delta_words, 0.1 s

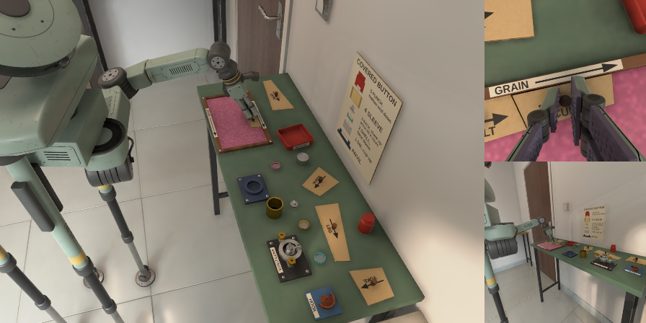R 38 851 1041, 43 90 2, 4 0 -100, 11. Base. Camera 1740, 0 73 68, 100 -1 0

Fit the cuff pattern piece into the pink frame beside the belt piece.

R right 1 down 2 away 2 close 11
